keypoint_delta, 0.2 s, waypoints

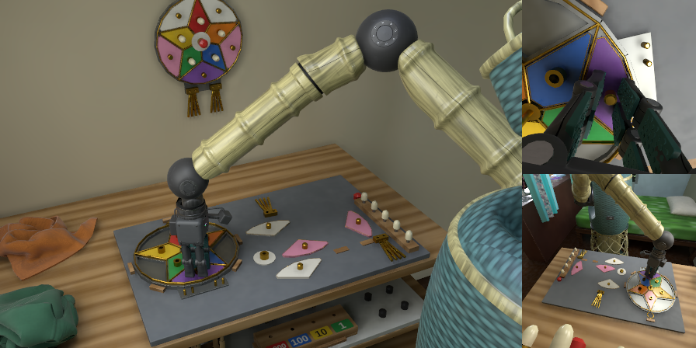R -168 797 995, 0 100 -1, -11 -1 -99, 21. Camera 1626, -1 49 87, 100 3 0

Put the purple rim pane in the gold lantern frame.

R500502499500500495501500504
